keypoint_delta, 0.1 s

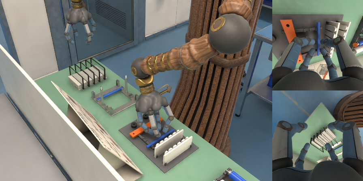R -304 737 1421, 0 100 0, 63 0 -77, 99, tips 0 -59 179, 59 0 179, 0 59 179, -59 0 179. L 89 871 844, 25 92 -31, 96 -28 -6, 34, tips 0 27 179, 27 0 179, 0 -26 179, -27 0 179. Base. Camera 928, 0 62 79, 100 0 0

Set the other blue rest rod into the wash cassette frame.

R500500500497500504503500497t500500500i500500500m500500500r500500500 L502504497498499498507498498i500500500m500500500r500500500 B500500500
